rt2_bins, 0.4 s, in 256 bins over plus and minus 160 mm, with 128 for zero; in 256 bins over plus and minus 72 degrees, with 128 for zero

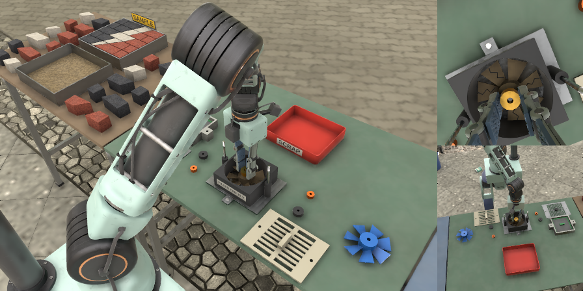R 465 52 65, 0 0 -100, -17 -99 0, 27. Base. Camera -88 -404 812, 52 52 -68, 67 -74 -6

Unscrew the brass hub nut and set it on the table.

0 128 129 129 128 128 147 224 128 128 128
